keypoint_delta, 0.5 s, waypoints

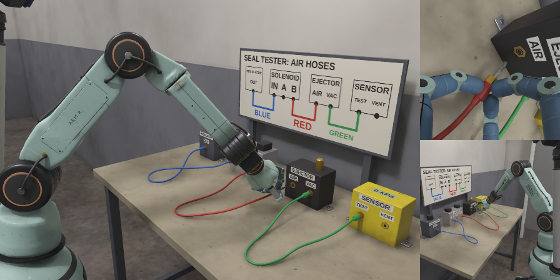R 204 484 944, 54 72 43, 82 -34 -45, 11, tips 0 -17 132, 9 6 131, -10 7 131. Base. Camera 1388, 0 32 95, 100 0 0

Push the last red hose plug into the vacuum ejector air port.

R512506510510495495492503505t500508495i501501501m503492496 B500500500
